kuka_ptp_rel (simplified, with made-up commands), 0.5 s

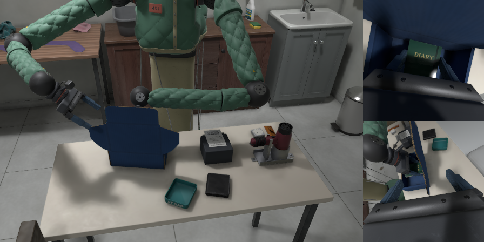R joints 49 56 -54 106 -71 64 -55, 733 -213 261, -1 77 -64, 100 0 -2, 110. L joints 51 25 -80 111 -156 90 81, 678 -59 78, 50 0 -87, 0 -100 0, 80. Torso joints 809. Base. Camera 1678 204 964, -80 -7 -60, -9 100 0

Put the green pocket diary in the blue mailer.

L: PTP_REL {A1 -1.63, A2 -0.27, A3 -1.98, A4 -3.48, A5 -2.33, A6 -3.93, A7 0.58}
L: GRIP(60.9)
